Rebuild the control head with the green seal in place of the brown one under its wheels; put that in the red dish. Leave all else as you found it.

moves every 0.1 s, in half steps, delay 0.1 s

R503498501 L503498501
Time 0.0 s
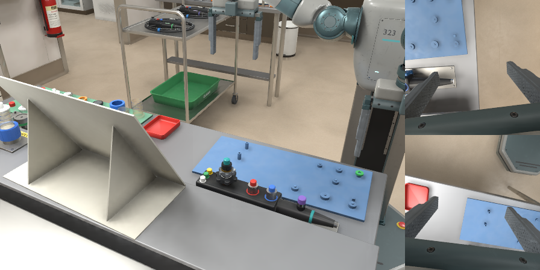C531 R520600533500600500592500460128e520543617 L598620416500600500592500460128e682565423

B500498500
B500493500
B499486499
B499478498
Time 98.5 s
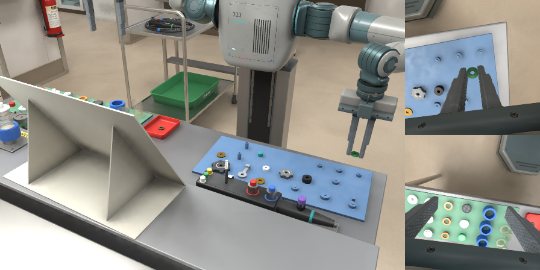C531 R406600602500600500589500455128e410543686 L597644459500600500588500453021e671583500

L373468471
L373472471
L373474471
L373474471
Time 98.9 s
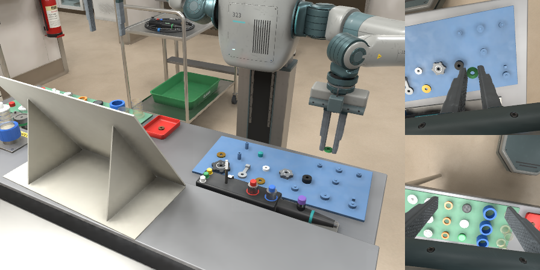C531 R406600602500600500589500455128e410543686 L575638454500600501588500453021e653580487

L371476470e376480451
L371476470e375480458
L371476470e371476466
L373474471
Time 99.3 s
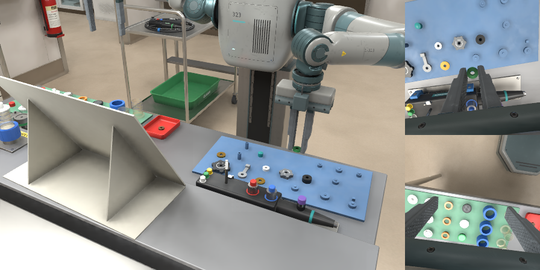C531 R406600602500600500589500455128e410543686 L553634449500600501588500453021e632577478

L373474471
L375474471
L375476469
L380478471
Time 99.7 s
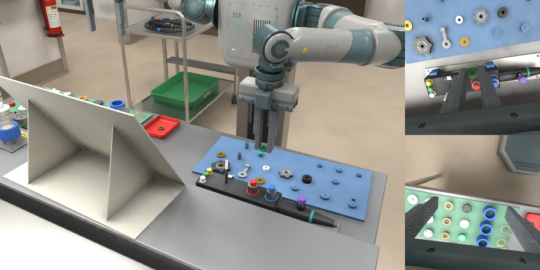C531 R406600602500600500589500455128e410543686 L530629444500600501588500453021e609573474

L401498476
L429520482
L462532491
L487530494
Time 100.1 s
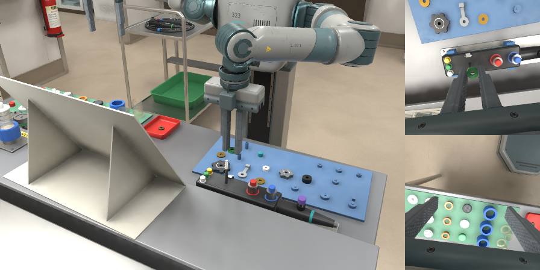C531 R405600602500600500589500455128e410543686 L512629440500600501588500453021e589573475

L499524498
L503520501
hold
L503506501
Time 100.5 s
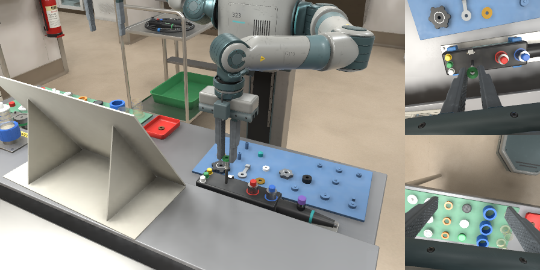C531 R406600602500600500589500455128e410543686 L510634439500600500588500453021e587576474

hold
L503500501
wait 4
L504498500
hold
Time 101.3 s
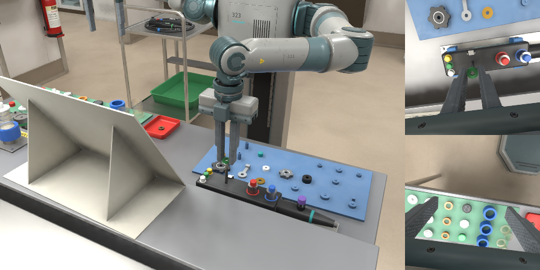C531 R406600602500600500589500455128e410543686 L510635439500600500588500453021e587576474

hold
L504514500e496500500
L504532500e495512498
L503552501e499526498
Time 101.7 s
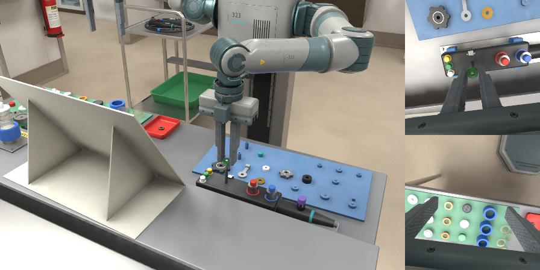C531 R406600602500600500589500455128e410543686 L510636439500600500588500453021e587576474

L503564501e497536497
L503564501
L503556501
L504542500
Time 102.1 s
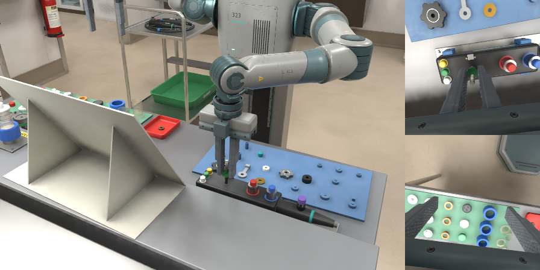C531 R406600602500600500589500455128e410543686 L510648439500600500588500453021e588582474

L503530501500500500513
L503516501
L503506501
hold
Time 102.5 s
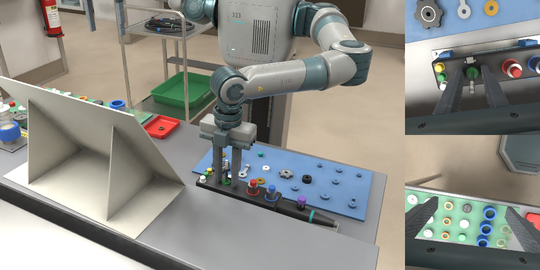C531 R406600602500600500589500455128e410543686 L510652439500600500588500453034e588584474

hold
hold
L503474501
L503450501
L503420501
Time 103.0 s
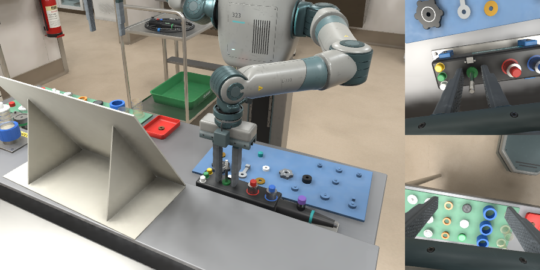C531 R406600602500600500589500455128e410544686 L510650439500600500588500453034e588584474

L503404503
L505394507e491440505
L511400517500500500504
L527434548
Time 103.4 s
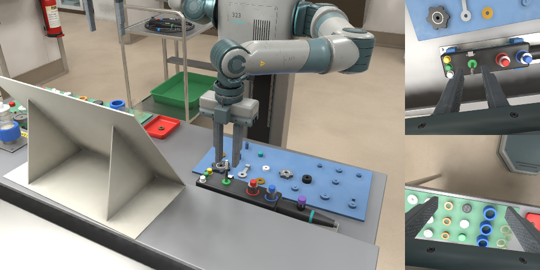C531 R406600602500600500589500455128e410543686 L510634439500600500588500453034e588577474

L545478579
L557520598
L558550602
L549578588e565542497
